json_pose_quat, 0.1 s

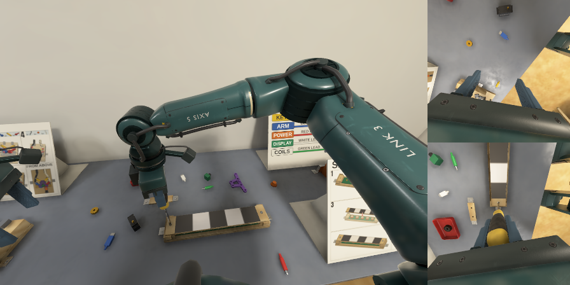R 366 95 187, -1 3 -100, -97 -23 0, 29. L 331 378 211, 0 1 -100, -96 -29 0, 76. Base. Head -8 34. Camera 117 -12 518, 82 -11 -56, -14 -99 0
{"right": {"position": [0.366, 0.095, 0.187], "rotation": [0.008, -0.783, 0.621, 0.012], "gripper": 0.029}, "left": {"position": [0.331, 0.378, 0.211], "rotation": [0.002, -0.802, 0.597, 0.002], "gripper": 0.076}, "base": [0.000, 0.000, 0.000], "head": [-0.138, 0.600]}

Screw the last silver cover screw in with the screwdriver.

{"right": {"position": [0.366, 0.095, 0.191], "rotation": [0.002, -0.867, 0.499, 0.010], "gripper": 0.000}, "left": {"position": [0.331, 0.378, 0.212]}, "head": [-0.137, 0.599]}
